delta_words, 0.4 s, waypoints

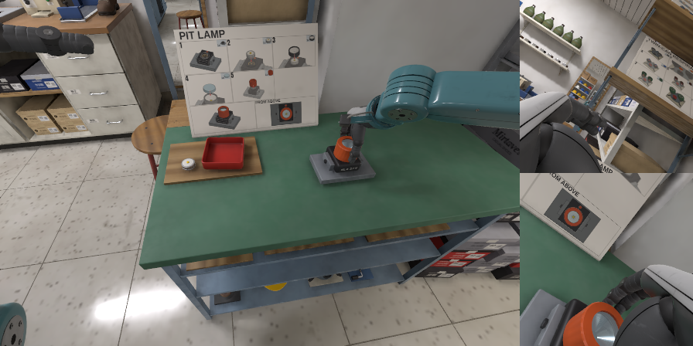R 225 373 437, 0 100 0, 7 0 100, 70, tips 15 4 124, 21 89 125, 4 89 126. L -203 53 269, 75 7 66, 61 31 -73, 96, tips 15 12 123, 21 -106 124, 4 -106 125. Base. Camera 454, 0 73 68, 100 0 0

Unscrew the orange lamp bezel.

R left 1 up 1 away 2 cw 50t500500500i500500500m500500500 L right 0 B500500500
